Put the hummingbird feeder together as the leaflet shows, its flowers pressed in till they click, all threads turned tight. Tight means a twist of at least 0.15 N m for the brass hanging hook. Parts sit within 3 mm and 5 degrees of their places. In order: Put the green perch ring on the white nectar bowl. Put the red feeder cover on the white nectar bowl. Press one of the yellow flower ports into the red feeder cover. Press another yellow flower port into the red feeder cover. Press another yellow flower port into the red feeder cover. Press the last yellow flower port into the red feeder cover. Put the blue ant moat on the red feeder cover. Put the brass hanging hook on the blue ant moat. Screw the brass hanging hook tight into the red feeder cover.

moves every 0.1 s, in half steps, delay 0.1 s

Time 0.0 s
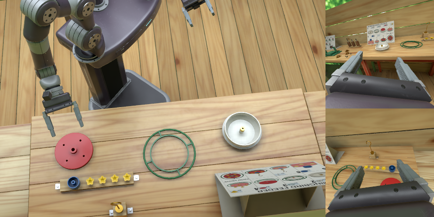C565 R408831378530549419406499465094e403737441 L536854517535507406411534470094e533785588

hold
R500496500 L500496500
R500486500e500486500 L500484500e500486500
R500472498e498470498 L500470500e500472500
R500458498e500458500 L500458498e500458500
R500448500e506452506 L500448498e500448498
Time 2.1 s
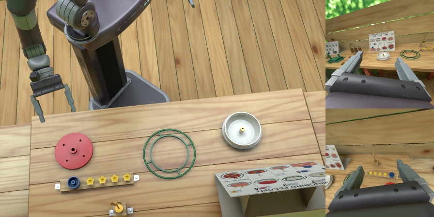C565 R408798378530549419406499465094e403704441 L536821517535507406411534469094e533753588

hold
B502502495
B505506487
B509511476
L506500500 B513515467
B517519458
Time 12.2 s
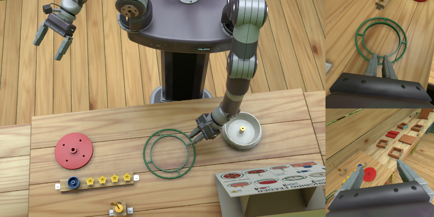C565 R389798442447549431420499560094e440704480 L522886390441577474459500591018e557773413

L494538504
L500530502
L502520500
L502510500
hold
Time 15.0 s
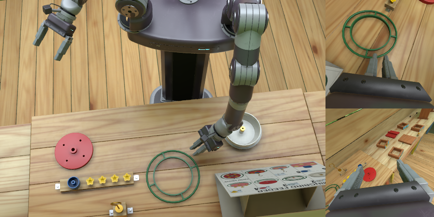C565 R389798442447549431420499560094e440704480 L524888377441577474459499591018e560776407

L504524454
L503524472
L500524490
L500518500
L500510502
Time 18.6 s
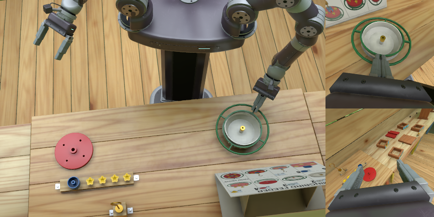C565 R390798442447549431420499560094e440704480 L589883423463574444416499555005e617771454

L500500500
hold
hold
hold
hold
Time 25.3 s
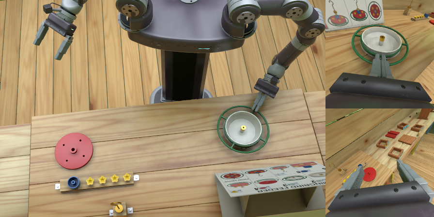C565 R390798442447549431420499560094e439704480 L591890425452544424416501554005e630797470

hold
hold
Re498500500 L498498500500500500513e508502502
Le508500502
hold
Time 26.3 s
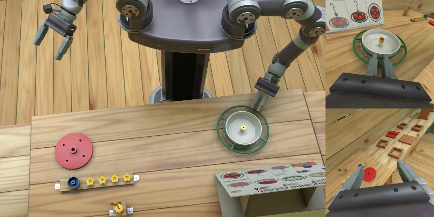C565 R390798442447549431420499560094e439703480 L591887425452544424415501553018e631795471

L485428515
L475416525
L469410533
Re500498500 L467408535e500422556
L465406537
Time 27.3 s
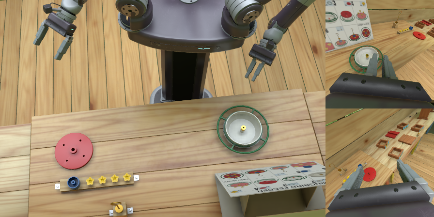C565 R389798442447549431420499560094e439703480 L578846440453545424415501553018e629756493

hold
hold
hold
hold
R494502500500504498500
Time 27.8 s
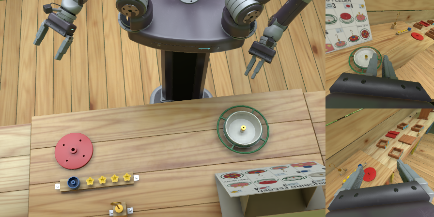C565 R390798442447549431420499560094e439703480 L578844441452544424416501553018e628754495

R484510505498510490500
R470518511497520482500
R455528518493532474500
R445538526489544466500
R437546532487556460500
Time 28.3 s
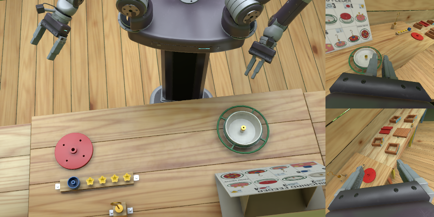C565 R382803446443555438433514573094e435705480 L578844441452544424416501554018e628754495

R431554536484568453500
R431564538478580447500
R435574536472590443500
R443582534468602441500
R455588528464612441500
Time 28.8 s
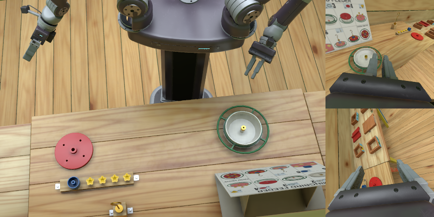C565 R365820456440572465507548587094e423711476 L578844441452544424416501554018e628754495

R471594517462622443500
R490600500460630443500
R509604480458636444500
R525604461458642444500
R542600441462642445500
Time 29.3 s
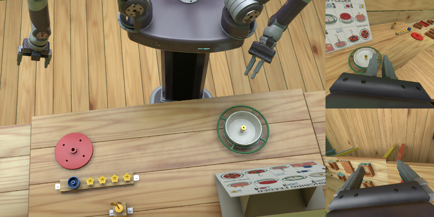C565 R361846456462592492592538499094e408726466 L578844441452544424416501554018e628754495

R555596422464640445500 L500500498
R564590404468638445500
R566578388472632443500
R568566380476624443500
R569554374478618441500
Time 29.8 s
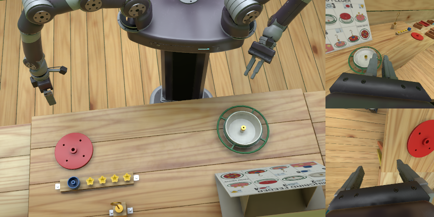C565 R376870432502599485526485404094e399746450 L578844441452544424416501554018e628754495

R565542376480606443500
R556532384484594445500
R550524394486582447500
R539516407488570452500
R533508423490556458500
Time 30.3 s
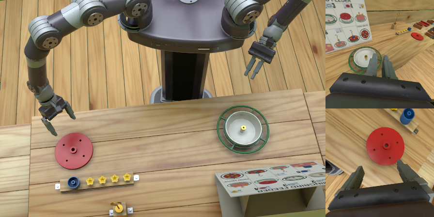C565 R391880401526587458434484427094e400765439 L578844441452544424416501553018e628754495

R524504439491544466500
R518502457493532474500
R511500474495518484500
R504498488496508494500
hold
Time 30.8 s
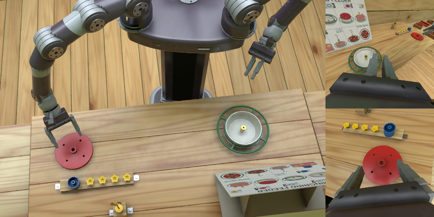C565 R396882388531577444412500452094e402774435 L578844441452544424416501553018e628754495

hold
hold
hold
R508514488500500500460
R513528476500500500460
R515534471500500502461
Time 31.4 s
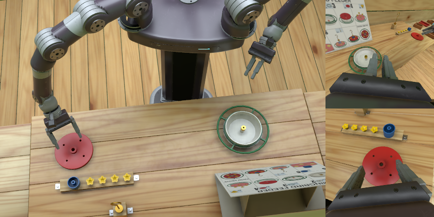C565 R397884386531577444412500452074e403775434 L578844441452544424416501553018e628754495

R513534470
R509530480
R506524490
R502522496
R500520498
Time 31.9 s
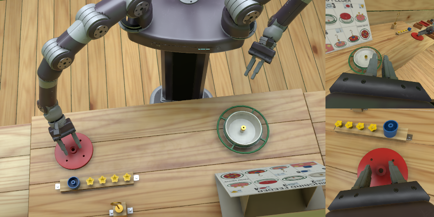C565 R399892381531577444412500452050e406784431 L578844441452544424416501553018e628754495

R500514500
hold
hold
hold
hold
R500498500500500500460
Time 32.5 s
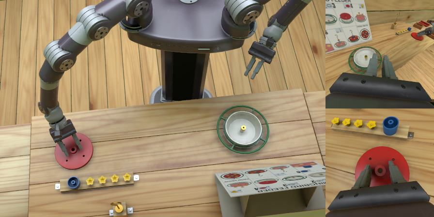C565 R399894380530577444412499452050e407788431 L578844441452544424416501553018e628754495

R500498500500500500460
R502498500500500500460
R502498500500500500490
R502494502500500500490
R504474502500500500490
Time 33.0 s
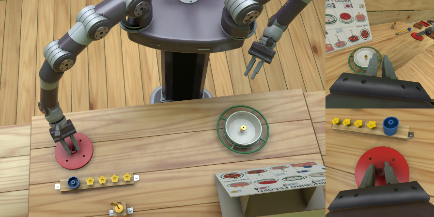C565 R399894380530577444412499452029e407788431 L578844441452544424416501553018e628754495

R514454503
R546448508500494500500
R578452513500488500500
R600456516500486500500
R607460516500486498500
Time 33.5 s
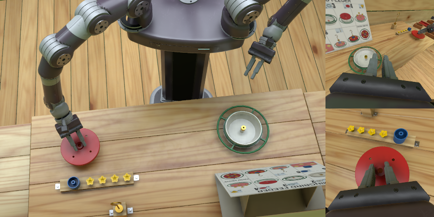C565 R410883382532577445415498448029e408775428 L578844441452544424415501553018e628754495

R609464516500486498500
R609468518500484498500
R611472518500484498500
R611476518500486498500
R613482518500486498500
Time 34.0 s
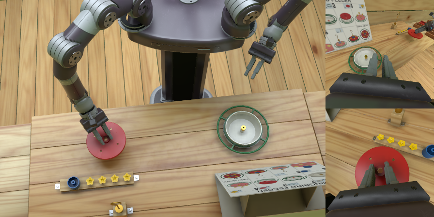C565 R439875385539577450422499438029e419762420 L578844441452544424415501553018e628754495

R613488518500486498500
R613494518500486498500e571498461 Le498500500
R611496520500486500500
R611498520500486500500
R609500518500486498500
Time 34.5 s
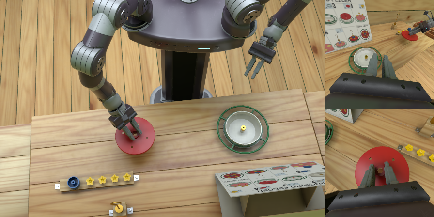C565 R469873389545577455430499429029e438759411 L578844440452544424415501553018e628754495

R611498518500486498500
R611498520500486498500
R609498520500486500500
R609498518500486500500
R609498516498486498500e613498524
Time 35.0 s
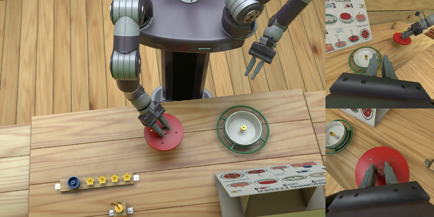C565 R499873393550578461439499421029e467760405 L578844440452544424415501553018e628754494

R609500518500486498500
R609500520500486498500
R611498518500486498500
R609502518500486498500
R607504516500486498500
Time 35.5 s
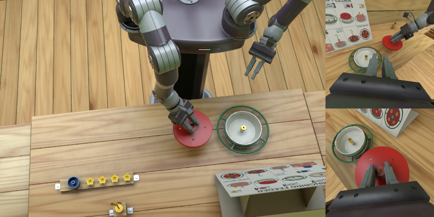C565 R529874398555577468450500414029e496760412 L578844441452544424415501553018e628754494

R609508516500486498500
R609510516500486498500
R607512516500486498500
R607514516500486500500
R605516516500486500500
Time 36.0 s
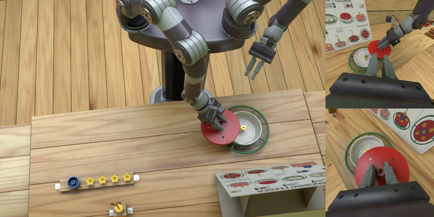C565 R558877402559577475461500408029e516763422 L578844441452544424415501553018e627754494

R602516514500488498500
R580512511500490498500
R556506508500492498500
R528502503e499516516 Le504500498
hold
